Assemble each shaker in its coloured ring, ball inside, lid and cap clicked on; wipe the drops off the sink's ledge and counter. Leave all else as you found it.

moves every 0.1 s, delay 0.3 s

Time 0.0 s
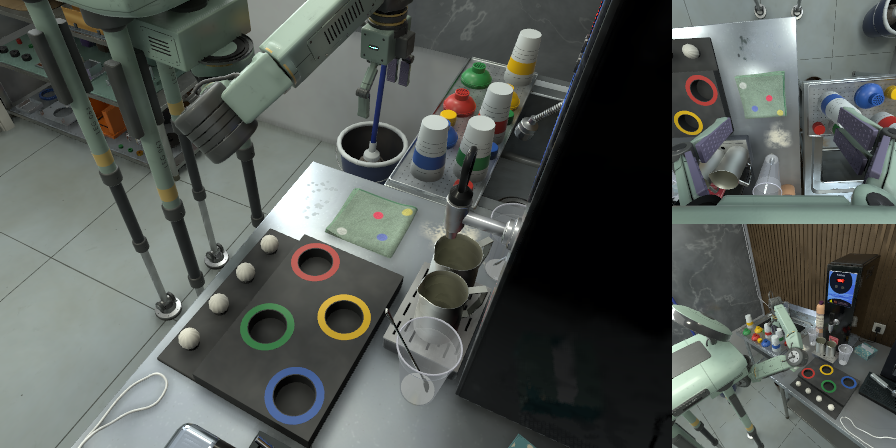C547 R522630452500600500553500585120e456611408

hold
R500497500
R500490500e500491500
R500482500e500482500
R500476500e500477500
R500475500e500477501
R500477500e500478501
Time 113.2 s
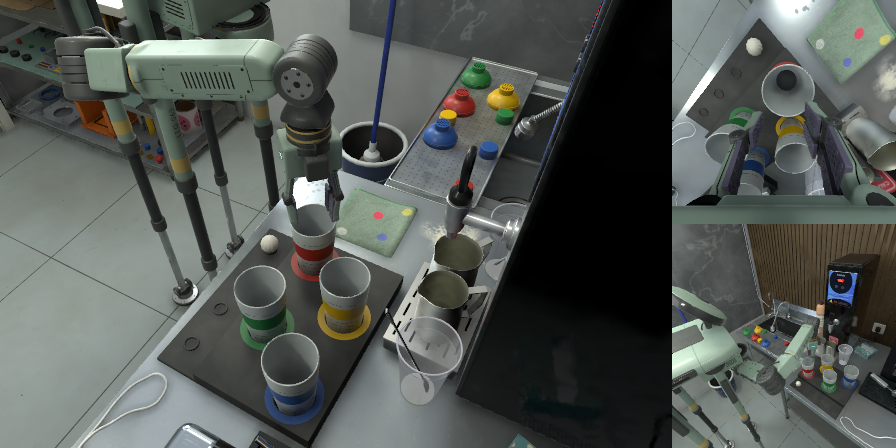C547 R490642396500600499596500528052e407599426

R476520520e475514517
R476526511e477518515
R480533502e480521511
R483538497e484522508
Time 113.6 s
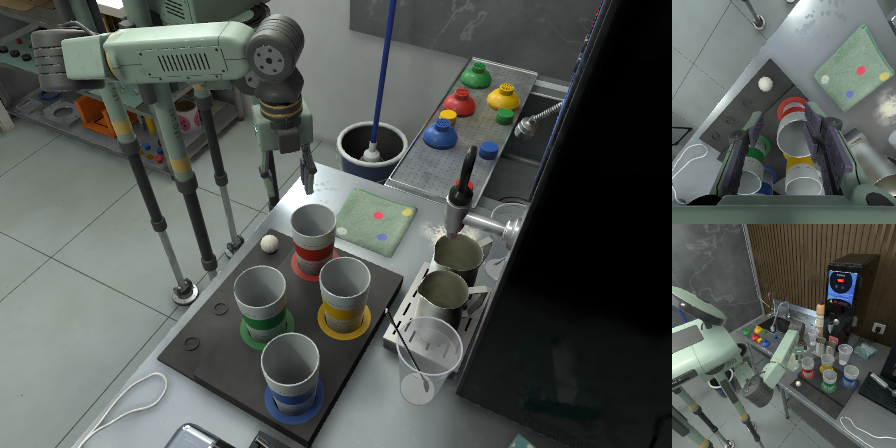C547 R479645412500600499596500528052e393601435

R488540494
R492539493
R496531495
R498520498
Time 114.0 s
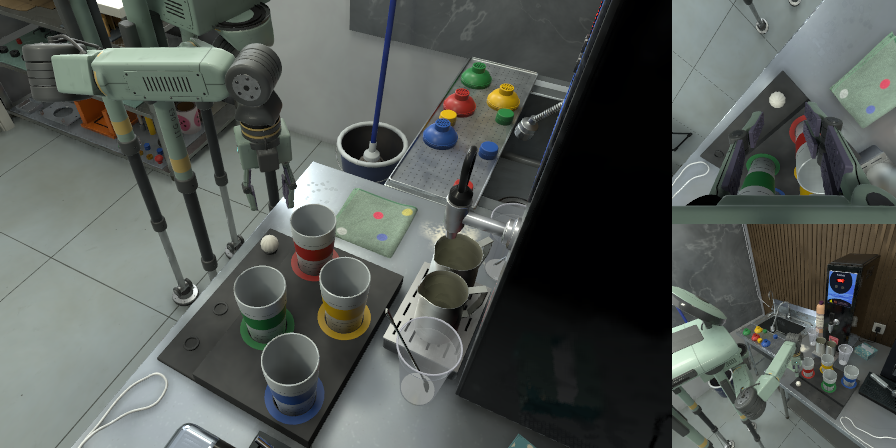C547 R470658414500600500596500528052e385610440

R500509500
hold
R500500500
hold
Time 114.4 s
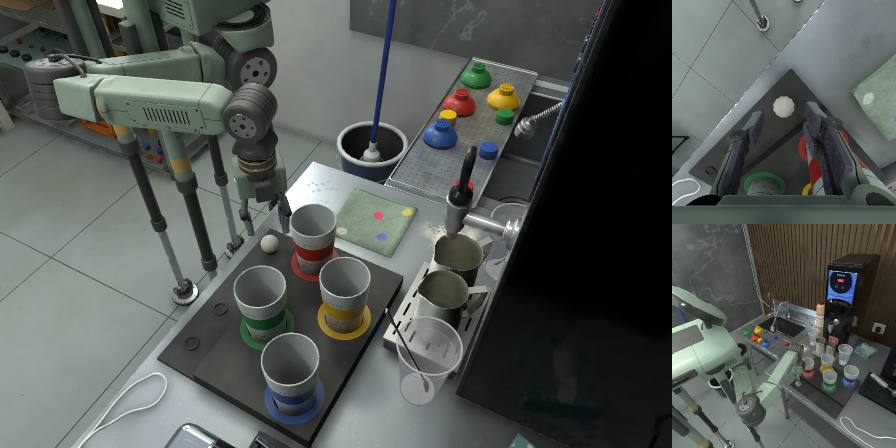C547 R468671412500600500596500529052e383617440

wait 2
R500505500
R500511500
R500519500
R500524500
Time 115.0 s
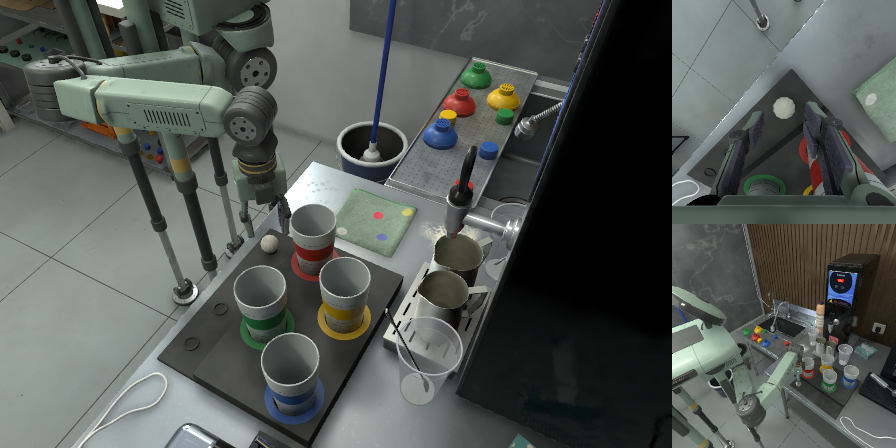C547 R468672412500600500596500529052e383617440

R500522500
R500514500
R500507500
hold
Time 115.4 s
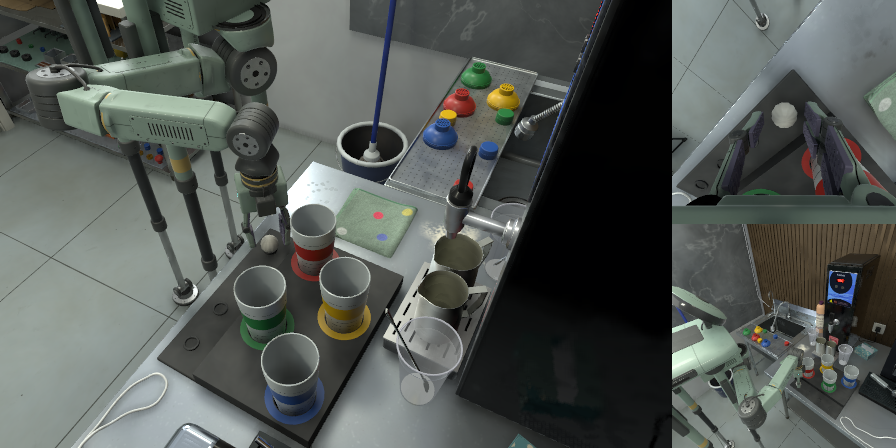C547 R468681412500600500596500529052e382621440

hold
R500500500500500500460
R500500500500500500460
R500500500500500500460
R500500500500500500460
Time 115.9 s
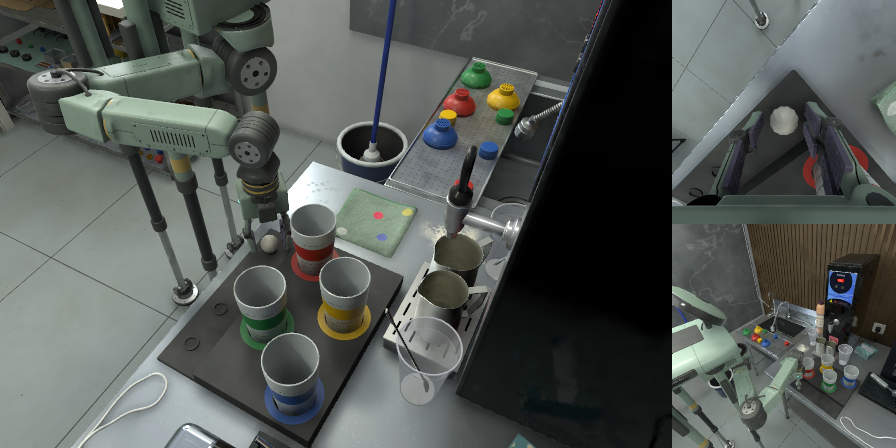C547 R468683412500600500596500529052e382623439

R500500500500500500460
hold
hold
hold
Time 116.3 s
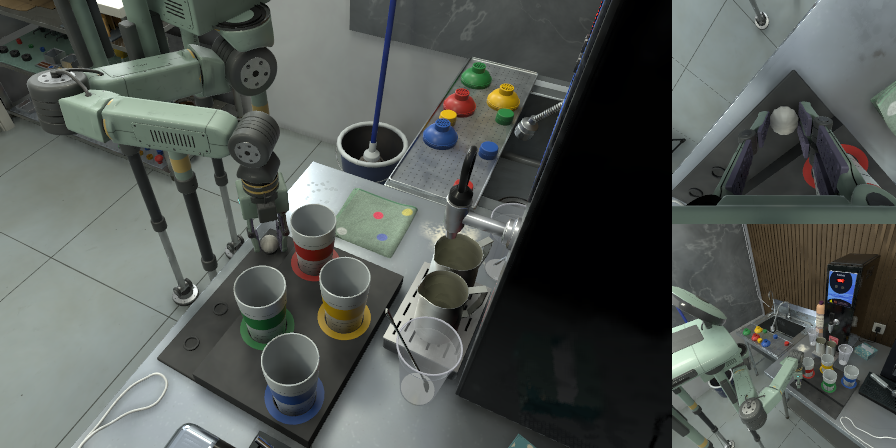C547 R468683412500600500596500529034e382623439

hold
R498493503
R496484506
R494471511500499500500
R494461515
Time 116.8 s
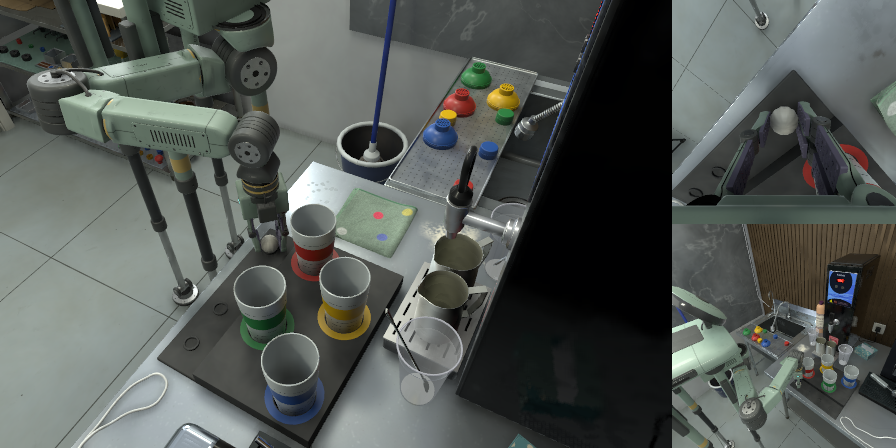C547 R468683412500600500596500529033e382623439

R498456514501498500500
R505454510502496500500
R512456503503495500500e513477492
R519458497503494500500e520475485
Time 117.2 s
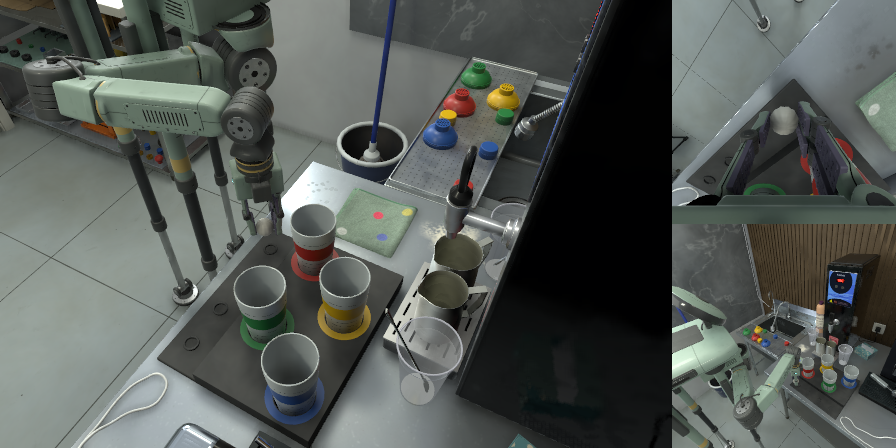C547 R466672416500600499596500529033e380618444

R526462488
R530468479501498500500
R530478473500500500500
R529486472499502500500
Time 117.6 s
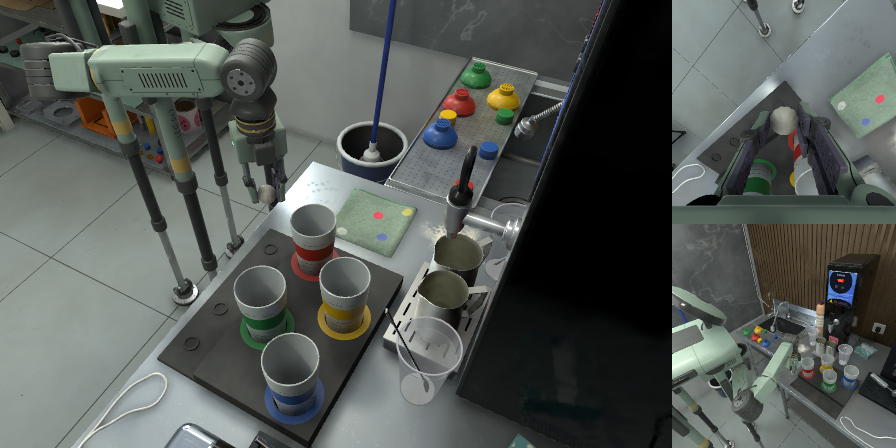C547 R470654418500600502593499536033e384608442

R525496473498505500500
R521505475497506500500e519494488
R517512480497505499500
R513516486498503499500
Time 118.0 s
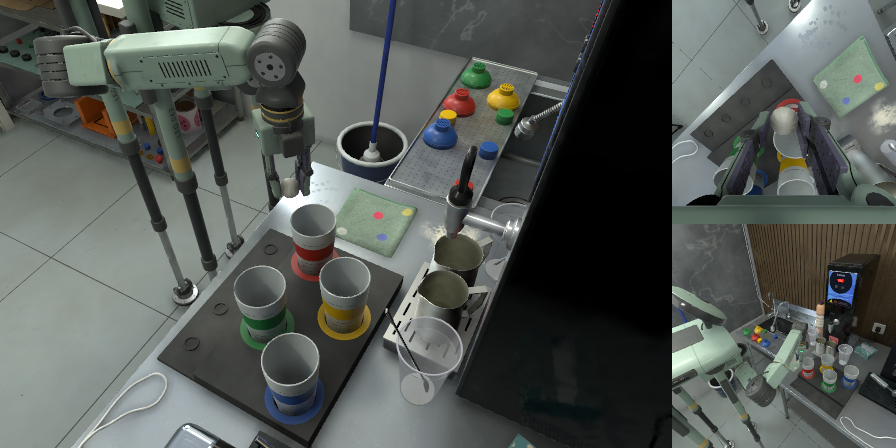C547 R482643408500600503593499536033e398601431

R509516492499502500500
R505511497499501500500
R502505499
R500502500
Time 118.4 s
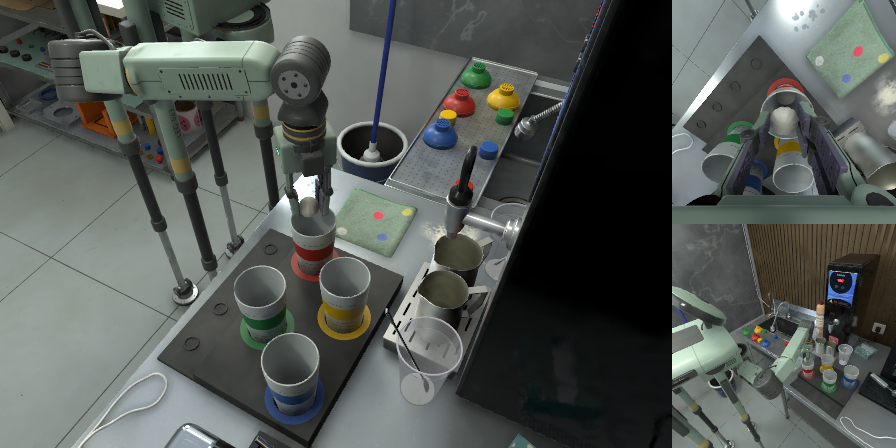C547 R490647400500600501595500530033e405601426

hold
hold
R500500500500500500518
hold
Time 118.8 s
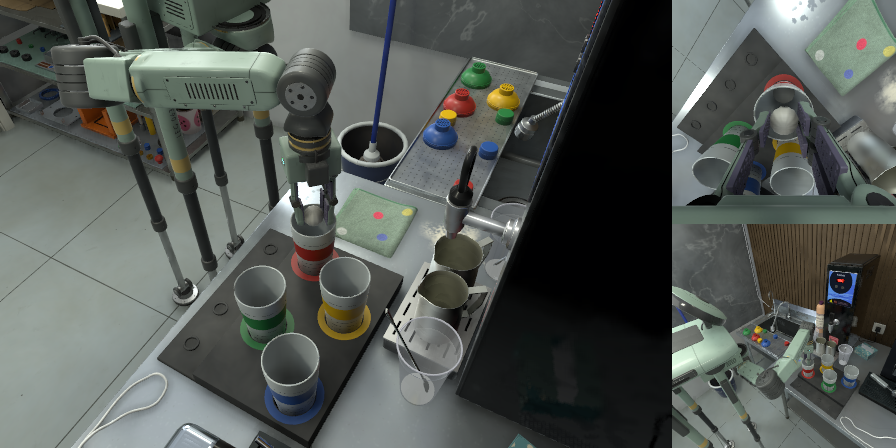C547 R491650399500600500596500529033e406602425

hold
hold
hold
hold
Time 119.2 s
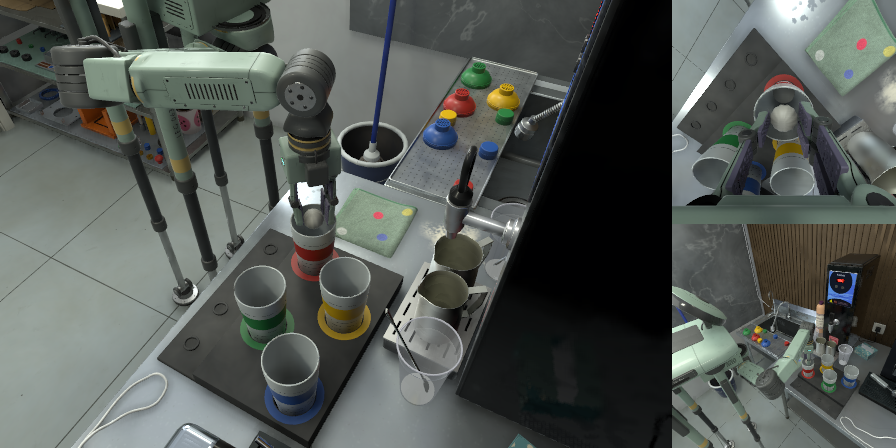C547 R491650399500600500596500529039e405602425

hold
hold
hold
hold
